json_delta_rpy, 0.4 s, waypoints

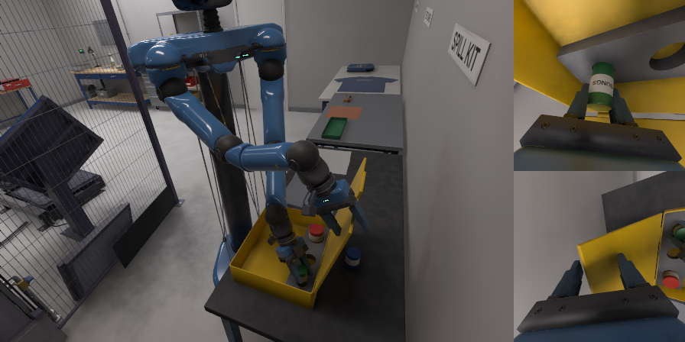R 789 50 1215, 42 35 -84, -63 -55 -55, 64. L 682 -20 930, 56 11 -82, -18 98 0, 38. Base. Camera 1133 -317 1702, -79 31 -54, 42 90 -10

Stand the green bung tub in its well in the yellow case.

{"right": {"position": {"x": -0.5, "y": 0.4, "z": 0.6}}, "left": {"position": {"x": -0.2, "y": -0.7, "z": -10.3}, "grip": 0.25}, "base": {"forward": 0.3, "left": 0.0, "turn_left": 0.0}}
